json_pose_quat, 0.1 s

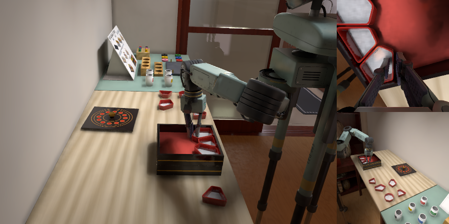R 495 -32 72, -9 4 -99, 92 -38 -10, 14. Base. Camera 650 952 621, -5 -90 -43, -100 3 4
{"arm": {"position": [0.495, -0.032, 0.072], "rotation": [0.042, -0.830, -0.555, 0.027], "gripper": 0.014}, "base": [0.000, 0.000, 0.000]}

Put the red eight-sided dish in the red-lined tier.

{"arm": {"gripper": 0.018}}
